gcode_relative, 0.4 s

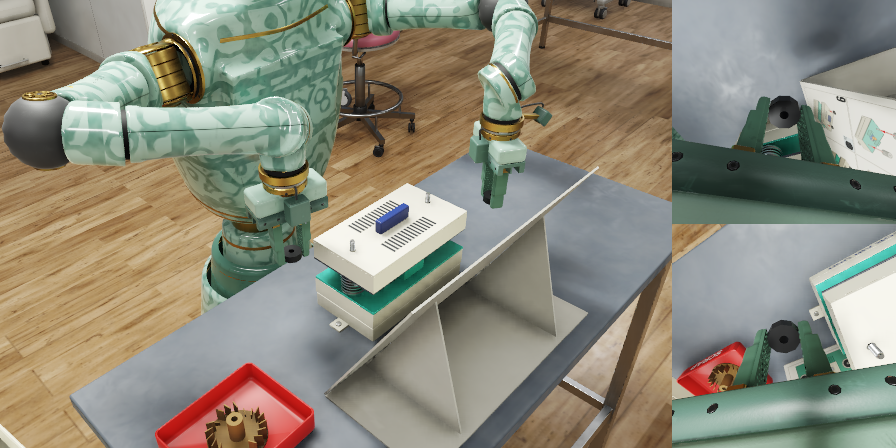R 426 -249 949, 0 1 -100, 26 96 1, 30. L 547 113 931, 1 0 -100, 83 -55 1, 30. Base. Camera 1017 -725 1536, -59 57 -58, 71 70 -3

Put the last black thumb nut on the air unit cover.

T1 G91 G1 X44.1 Y57.1 Z32.5 A0.0 B0.0 C18.9 S0.4
T2 G91 G1 X-37.5 Y-63.4 Z50.5 A-0.2 B0.4 C38.7 S0.0
